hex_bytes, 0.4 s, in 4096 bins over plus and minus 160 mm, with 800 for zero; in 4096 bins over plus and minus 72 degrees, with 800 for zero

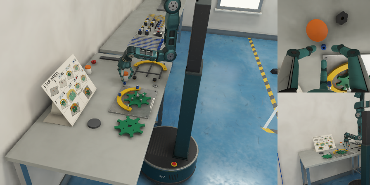R -83 996 1675, 0 100 0, 70 0 -71, 50, tips 0 -33 153, 29 17 153, -29 17 152. Base. Camera 1053, 1 56 83, 100 -2 0

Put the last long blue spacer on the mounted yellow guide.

8047FC877800800800B8F80084D7FF7C27D97FF8357DE7FE800800800
